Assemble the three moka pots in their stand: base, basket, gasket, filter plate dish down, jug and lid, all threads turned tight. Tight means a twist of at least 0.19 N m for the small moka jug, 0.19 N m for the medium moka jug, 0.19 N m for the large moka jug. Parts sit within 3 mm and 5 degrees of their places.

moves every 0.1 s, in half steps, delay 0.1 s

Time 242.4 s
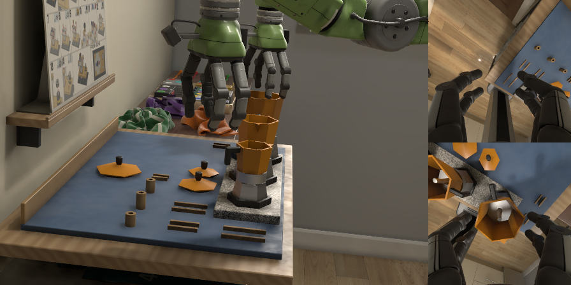C515 R537572649501600500458500591096t519444646i518556646m482556647r482444647e611530653 L505559515500600500454500589060t518538646i518462647m482462647r482538647e573520543

R502522500t500505500i500495500m500495500r500505500
R502526502i500494500m500495500r500505500
R502524502t500503500i500494500m500495500r500505500
R502516502i500499500m500495500r500505500
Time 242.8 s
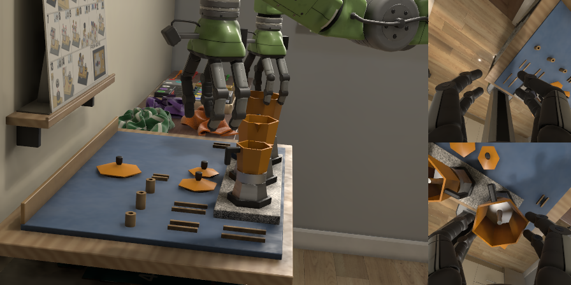C515 R537576649501600500458500591088t519448646i518552646m482552646r482448647e611532653 L505559515500600500454500589060t518538646i518462647m482462647r482538647e573520543

R502508500t500502500m500495500r500501500
R502504500t500503500m500495500r500499500
R502504502t500503500m500495500
R502504502t500503500m500499500
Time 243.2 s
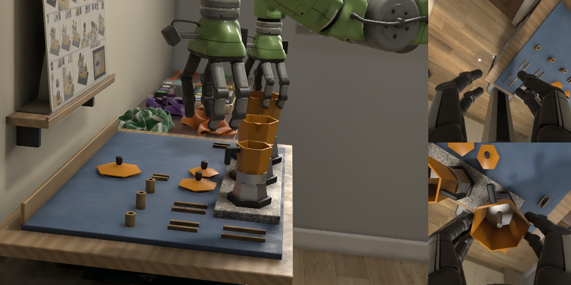C515 R537578649500600500458500591084t519451646i518552646m482547646r482449646e612534653 L505559515500600500454500589060t518538646i518462647m482462647r482538647e573520543

R502502500500508500500t500503500
R504500500500548500500t500503500i500491500m500492500r500508500
R502498500500592502500t500515499i500474498m500474497r500526498
R502498502500616502500t500526496i500458493m500458490r500541493e498516500
